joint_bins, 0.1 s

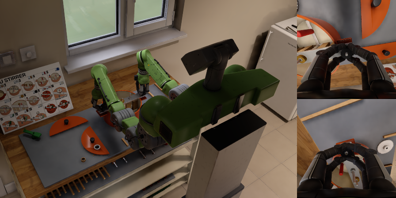R joints -6 36 30 43 125 142 -34, 648 -140 140, 0 0 -100, -97 26 1, 0, tips 20 -3 141, 18 5 142, -18 5 142, -18 -5 143. L joints -6 39 21 51 122 146 25, 649 139 140, 0 0 -100, 22 98 0, 3, tips 19 10 146, 18 -9 145, -18 -9 146, -18 9 145. Torso joints 729. Base. Camera -540 739 1367, 59 -47 -65, -57 -82 7

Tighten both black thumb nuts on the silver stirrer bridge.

128 131 120 134 125 131 170 0 128 128 128 128 128 128 128 128 128 128 128 128 128 127 134 121 132 123 87 0 128 128 128 128 128 128 128 128 128 128 128 128 128 128 128 128
